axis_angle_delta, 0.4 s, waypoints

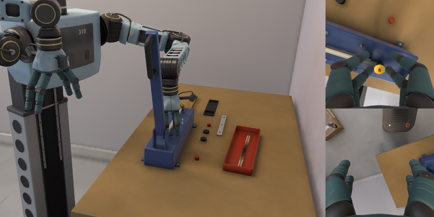R 329 -262 304, 0 0 -100, 0 100 0, 112, tips 19 -66 131, 19 66 131, -19 66 131, -19 -66 131. L 442 129 104, 6 4 -100, 63 -78 1, 38, tips 19 27 131, 19 -27 131, -19 -20 133, -19 20 133. Base. Camera 1034 -813 640, -51 77 -38, 82 57 3

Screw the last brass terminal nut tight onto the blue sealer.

right position: 0.0 0.0 0.0; rotation: -0.86 0.52 -0.01 0.1
left position: -1.7 0.7 0.0; rotation: 0.00 0.01 1.00 59.3; gripper: 3.5; thumb: 0.0 -0.2 0.0; index: 0.0 0.2 0.0; middle: 0.0 -0.7 -0.1; ring: 0.0 0.7 -0.2
base: 0.0 0.0 0.0
